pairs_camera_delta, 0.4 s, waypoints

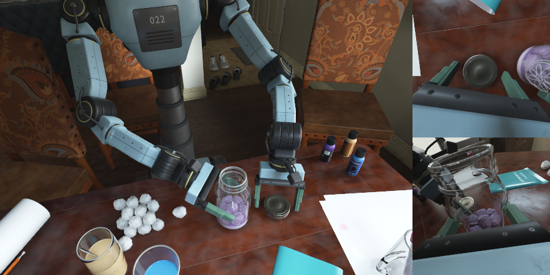R 77 169 641, 89 45 -12, -40 61 -69, 90. L 199 189 691, 0 93 36, -99 -6 14, 98. Camera 614, -5 -77 -64

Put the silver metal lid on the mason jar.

R: position x=+0 y=+0 z=+0 rotation rx=+0.0 ry=-0.1 rz=+0.0 grip=-10 | L: position x=+1 y=+2 z=+0 rotation rx=+0.0 ry=+0.0 rz=-0.1 grip=-40
